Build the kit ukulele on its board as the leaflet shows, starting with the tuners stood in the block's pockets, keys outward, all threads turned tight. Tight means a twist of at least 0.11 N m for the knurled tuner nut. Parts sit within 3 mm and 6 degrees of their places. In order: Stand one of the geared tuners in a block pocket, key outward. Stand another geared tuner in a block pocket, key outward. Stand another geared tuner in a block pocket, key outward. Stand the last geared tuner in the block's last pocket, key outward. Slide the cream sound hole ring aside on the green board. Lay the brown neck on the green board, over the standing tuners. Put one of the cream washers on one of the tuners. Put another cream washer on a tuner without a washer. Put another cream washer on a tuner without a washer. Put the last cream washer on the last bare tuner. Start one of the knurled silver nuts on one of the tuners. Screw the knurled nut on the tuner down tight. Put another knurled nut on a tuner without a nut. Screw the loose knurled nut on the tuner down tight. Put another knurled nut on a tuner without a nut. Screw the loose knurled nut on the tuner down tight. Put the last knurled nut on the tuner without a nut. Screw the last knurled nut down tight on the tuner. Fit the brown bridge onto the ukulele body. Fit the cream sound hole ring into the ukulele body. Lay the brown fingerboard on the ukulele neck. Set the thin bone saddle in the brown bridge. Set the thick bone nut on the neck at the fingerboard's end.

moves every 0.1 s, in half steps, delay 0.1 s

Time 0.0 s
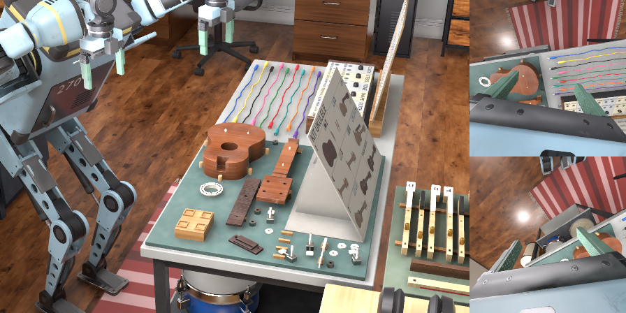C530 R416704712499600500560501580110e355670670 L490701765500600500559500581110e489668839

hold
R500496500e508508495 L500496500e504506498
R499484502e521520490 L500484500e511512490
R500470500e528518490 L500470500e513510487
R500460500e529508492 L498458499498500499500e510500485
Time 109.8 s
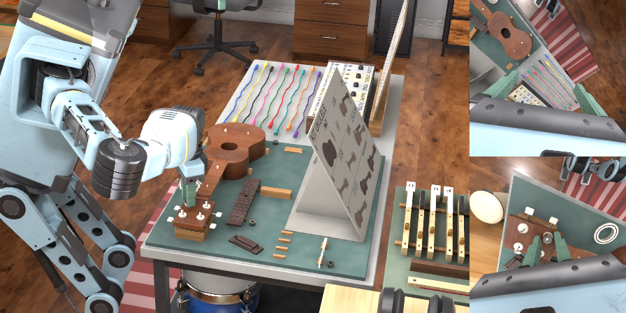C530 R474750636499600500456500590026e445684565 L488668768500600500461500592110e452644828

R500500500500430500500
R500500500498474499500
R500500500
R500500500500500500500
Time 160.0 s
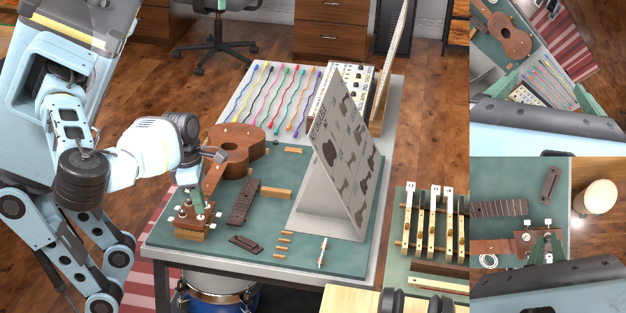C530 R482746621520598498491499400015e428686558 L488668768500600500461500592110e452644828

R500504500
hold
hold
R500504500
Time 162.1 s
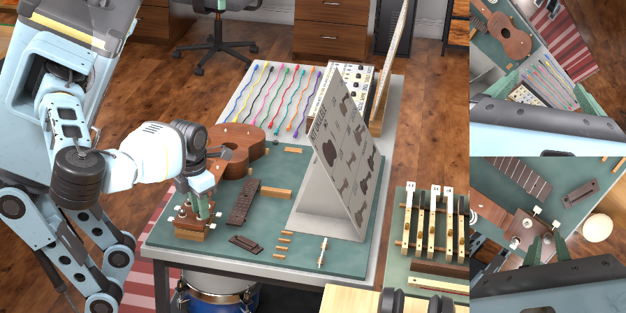C530 R481749621511599509563500422026e426685558 L488668768500600500461500592110e452644828

R498502499493392503500
R500500500492392502500
R500500500490390501500
R500500500491390499500
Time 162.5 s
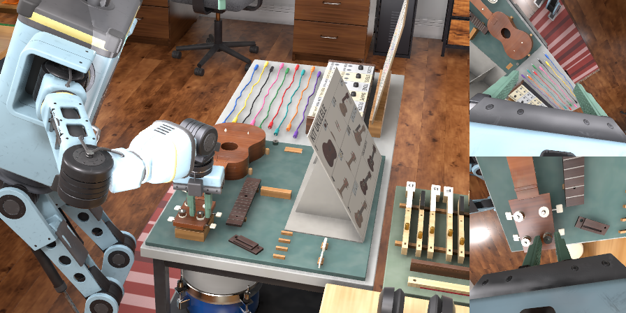C530 R481749621500600508600501492026e431685559 L488668768500600500461500592110e452643828

R498502499492392497500
R498502499493392496500e512494503
R500500500496390495500
R501500498496392495500
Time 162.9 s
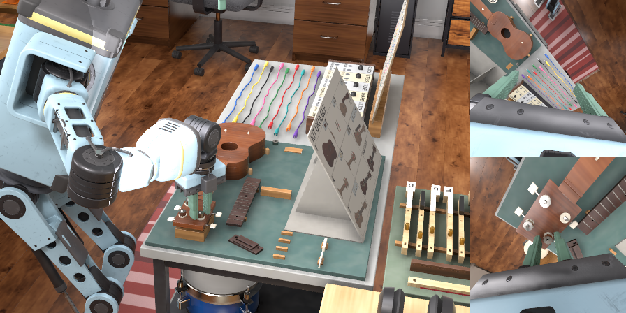C530 R481750621498600501574501567026e434685561 L488668768500600500461500592110e452644828

R501500498498392496500
R500500500500392500500
R500500500500392500500
R500500500500390500500e503490499
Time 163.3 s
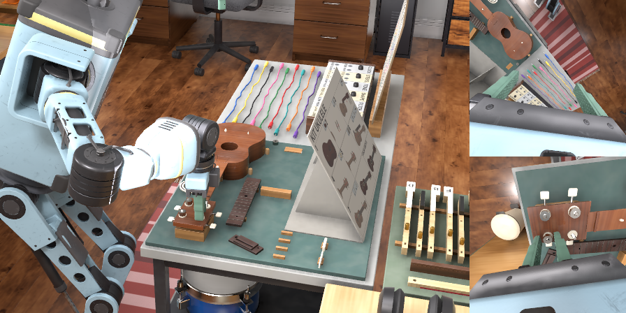C530 R481749621499600500502500600026e434685561 L488668768500600500461500592110e452644828

R500500500500392500500
R500500500500402500500
R500500500500440500500
R500500500
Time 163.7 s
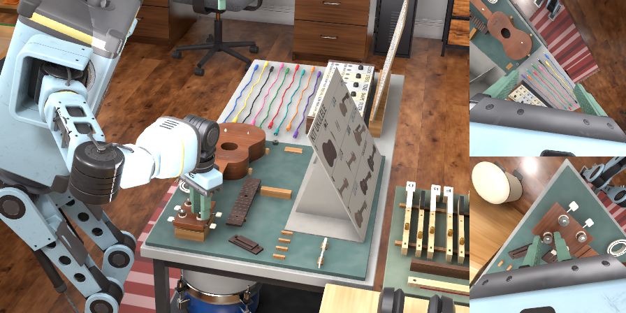C530 R481749621499600500431499572026e435684561 L488668768500600500461500592110e452644828

hold
hold
R500500500500500500474
hold
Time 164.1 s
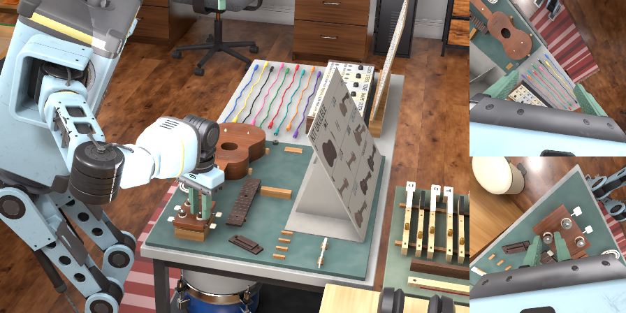C530 R481749621499600500424499565026e435684561 L488668768500600500461500592110e452644828

hold
hold
R500500500500512500500
R500504500500552500500
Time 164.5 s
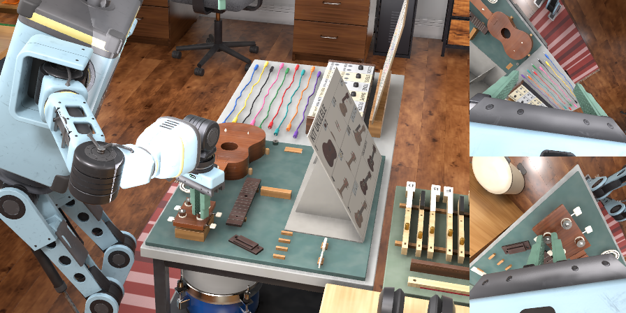C530 R481749621499600500425499566015e435684561 L488668768500600500461500592110e452644828

R500506500500590500500
R500506500500610500500
R500506500500614500500e502502501
R500506500500612500500
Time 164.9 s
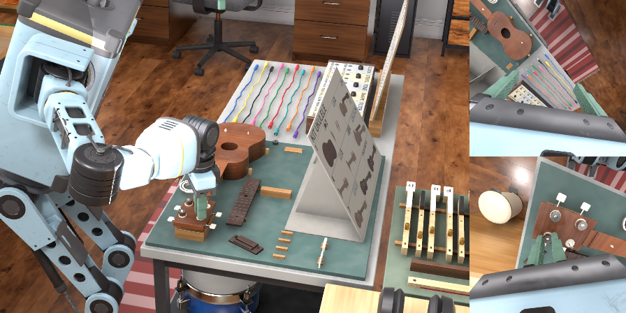C530 R481749621500600499482500598015e435685561 L488668768500600500461500592110e452644828

R500506500502612501500
R500506500502614501500
R500506500502614501500
R499506502500614500500e502500501
